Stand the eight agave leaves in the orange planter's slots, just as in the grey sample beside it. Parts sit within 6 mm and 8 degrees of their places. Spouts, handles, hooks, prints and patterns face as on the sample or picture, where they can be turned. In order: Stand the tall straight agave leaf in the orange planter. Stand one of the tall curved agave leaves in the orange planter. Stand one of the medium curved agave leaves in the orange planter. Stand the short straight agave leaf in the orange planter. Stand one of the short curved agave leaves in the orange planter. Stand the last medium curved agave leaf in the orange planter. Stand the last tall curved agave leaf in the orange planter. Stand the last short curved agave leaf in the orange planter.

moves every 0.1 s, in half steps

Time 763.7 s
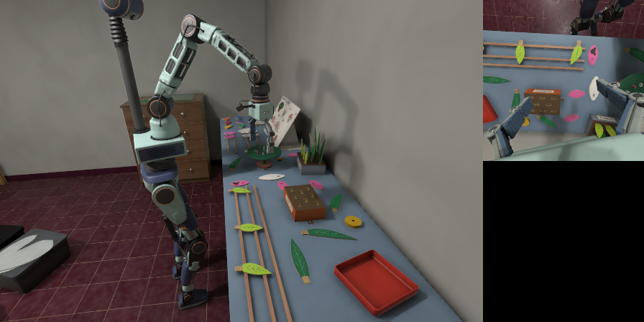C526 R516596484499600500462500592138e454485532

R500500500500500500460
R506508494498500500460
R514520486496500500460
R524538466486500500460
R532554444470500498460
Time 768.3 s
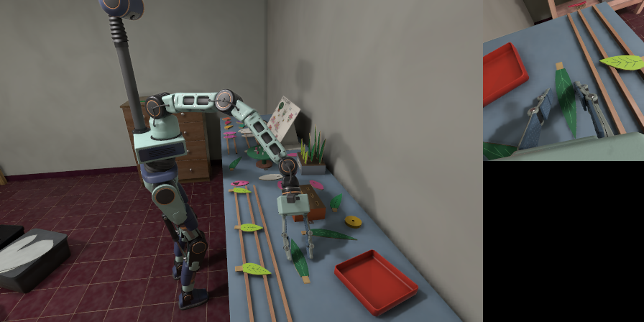C526 R539654396504576436400500494053e486553496

hold
hold
hold
R500502500500500500482
hold
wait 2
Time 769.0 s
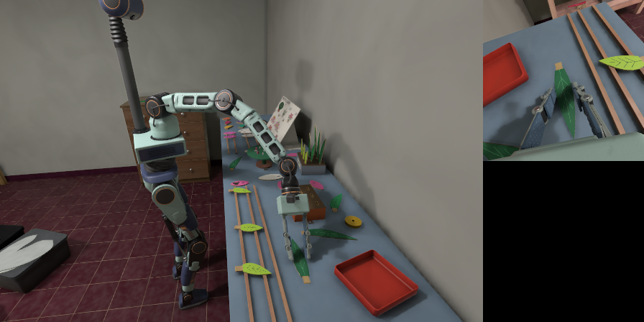C526 R538654396504576436400500494040e486553496

hold
hold
R500502500502500500493
R500502500502500500504
R500502500500500500500
hold
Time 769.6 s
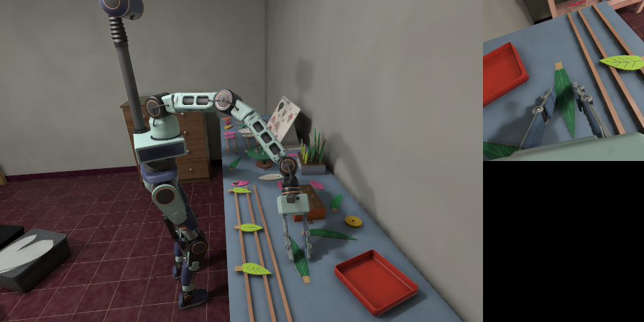C526 R539654396504577436400500494039e486552495

hold
hold
hold
R500492500
R500478502502502498500
R502448510506506488500
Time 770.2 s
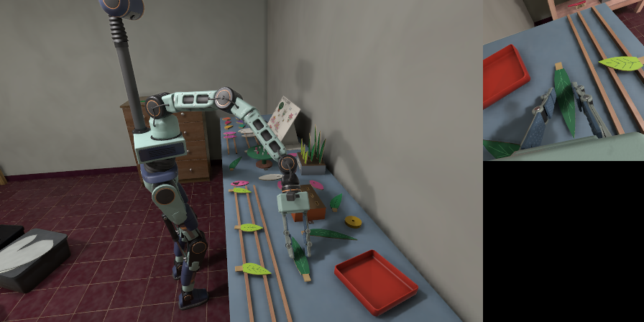C526 R539651397504577437400502495039e486550496

R504424522514514476500
R512414546528526456500
R518418564540538442500
R529424580546544438500
R535434590552544438500
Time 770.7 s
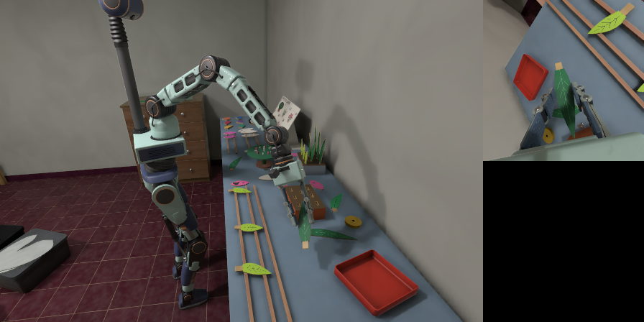C526 R544629413527586457416543533039e475521494

R537448594556544442500
R537454596560544444500
R539462598562542450500
R539468600564540452500
R539476602568540455500
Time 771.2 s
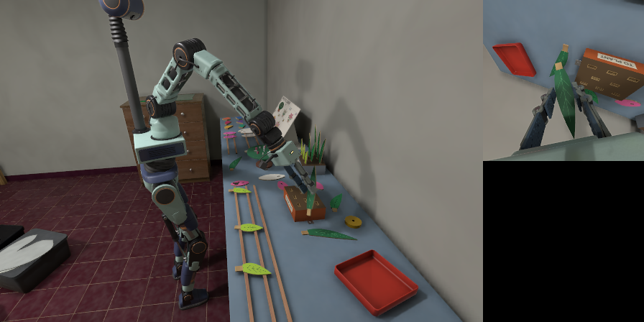C526 R554619440557581487464540585039e455506483

R535484600570536459500
R533492594564530466500
R527496580554524472500
R518500558536514482500
R512502536518506492500
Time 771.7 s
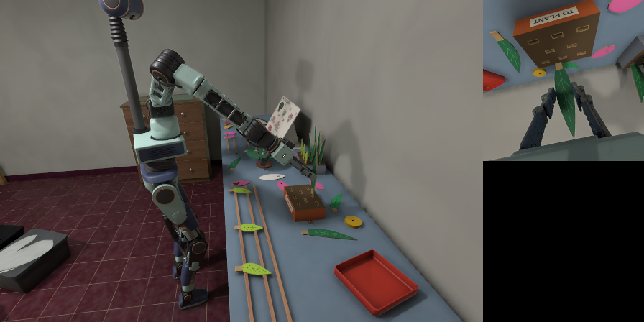C526 R561617461575566506491502600039e439515465

R506504516
R502504506
hold
hold
R500508502500500498500
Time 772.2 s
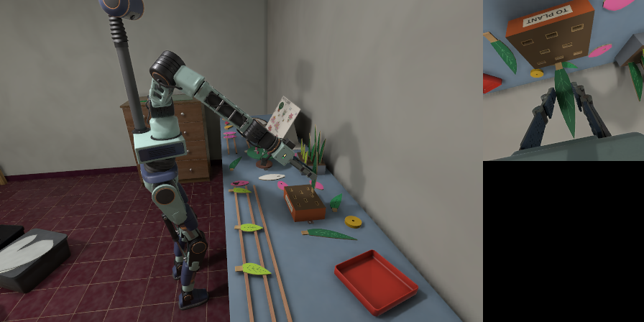C526 R561617463575566506491500600039e439517464

R500514506502502498500
R502516506
R502516506502502500500
R502514504
R500514500
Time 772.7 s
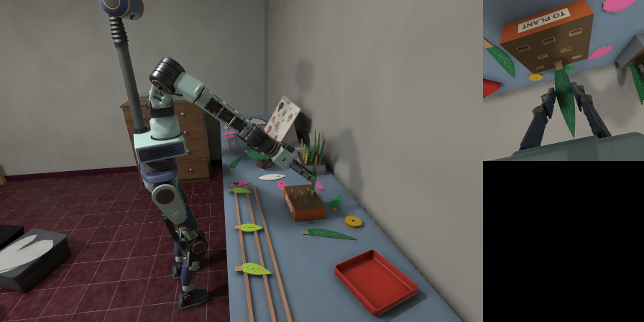C526 R562622464575565506493499600039e439521461

R498516500
R500516500
R500518500
R500522500
R500520500
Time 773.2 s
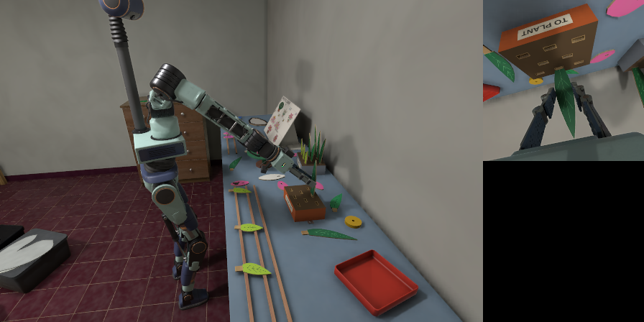C526 R562627464576565506493499600039e439526459

R500514500
R498508500
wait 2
R500504500
R500500500500500500500
hold
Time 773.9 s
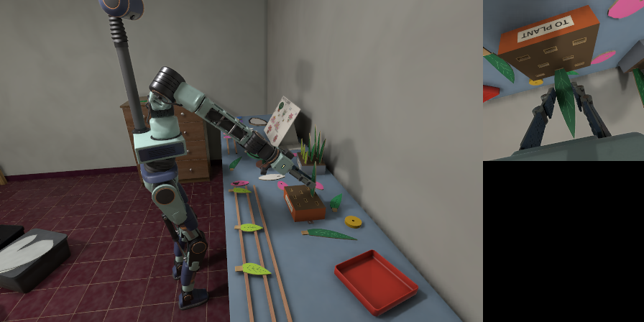C526 R561628464576565506493499600039e439528458

hold
hold
R500500500500500500515
hold
hold
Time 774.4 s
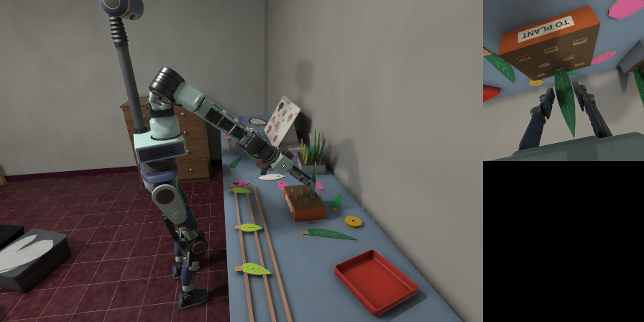C526 R561628464576565506493499600052e438528458

hold
hold
R494500500
R482498500
R462488510498500502500
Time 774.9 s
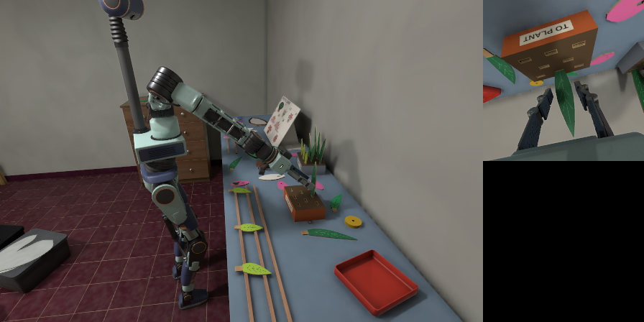C526 R559627464576565506493499600055e437528457

R442478524496496506500
R428472547494488518500
R420472563490478532500
R421474575486474538500
R421476579484472540500
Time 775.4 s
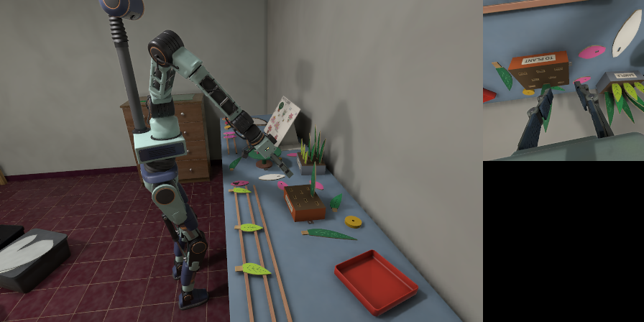C526 R538620480557581511476505597055e438501475

R419480583484470542500
R423484587482470542500
R425492591480470540500
R427498593480470536500
R427502595478470536500
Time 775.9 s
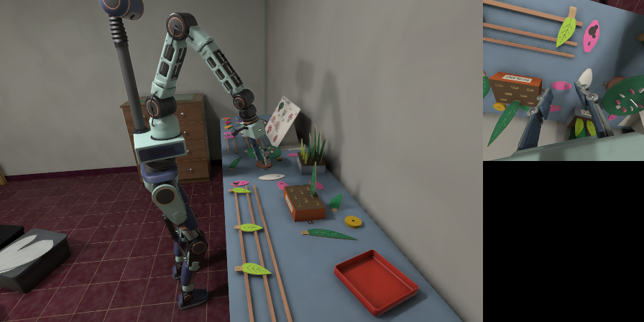C526 R517618504523597506447507585055e446483513

R429508595476470534500
R433514601474468534500
R435516601472468534500
R435522603470468534500
R435528605468468532500
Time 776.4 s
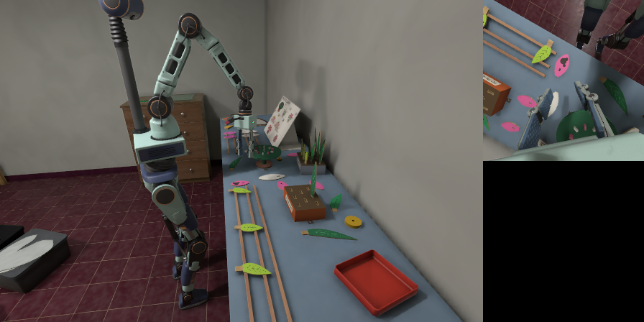C526 R498622531494598483423506563055e449482539

R439534602466470532500
R443538604464470532500
R449546604462470532500
R455552602460472532500
R469558596458480526500
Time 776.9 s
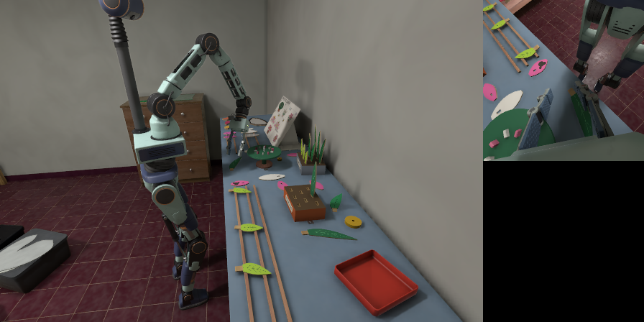C526 R484634558476580445408499538055e461499570

R479562594456486520500
R495560582460492514500
R509556568468496508500
R514544546482500504500
R514528528494500502500
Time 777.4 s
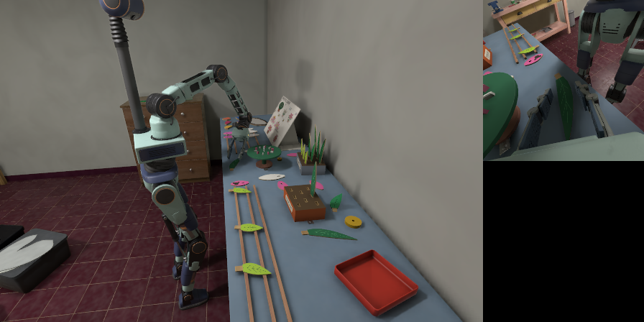C526 R484649577473557422406500533055e466535596

R512512512500500500500
hold
hold
hold
hold
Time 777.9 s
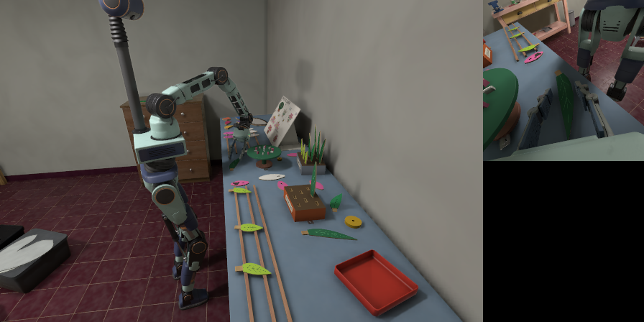C526 R485650578473557423406500533055e467538597

hold
R498502496
R496504492
R496504490
R496504490
R496504494
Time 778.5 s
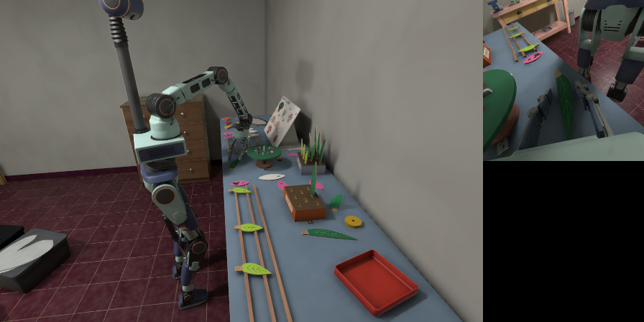C526 R484650576473557423406500533055e467537596

R498506496
R500510498
R500510500
R500508502
R500508502
